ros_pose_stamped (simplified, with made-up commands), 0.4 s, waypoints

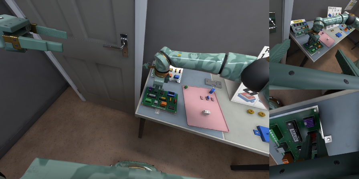R 534 -86 47, 0 -1 -100, 98 -21 0, 12. L 416 247 374, 38 -85 -37, -87 -46 16, 110. Base. Camera 150 7 515, 61 6 -79, 10 -100 0
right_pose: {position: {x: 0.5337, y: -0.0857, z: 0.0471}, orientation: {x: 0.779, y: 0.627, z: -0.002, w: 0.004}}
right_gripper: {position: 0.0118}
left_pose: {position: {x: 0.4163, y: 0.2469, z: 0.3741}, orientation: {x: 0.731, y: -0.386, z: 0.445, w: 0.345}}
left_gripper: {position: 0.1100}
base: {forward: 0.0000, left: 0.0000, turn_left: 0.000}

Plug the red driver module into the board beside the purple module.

right_pose: {position: {x: 0.5341, y: -0.0856, z: 0.0412}, orientation: {x: 0.779, y: 0.627, z: -0.003, w: 0.003}}
right_gripper: {position: 0.0000}
left_pose: {position: {x: 0.4174, y: 0.2469, z: 0.3735}, orientation: {x: 0.731, y: -0.386, z: 0.445, w: 0.345}}
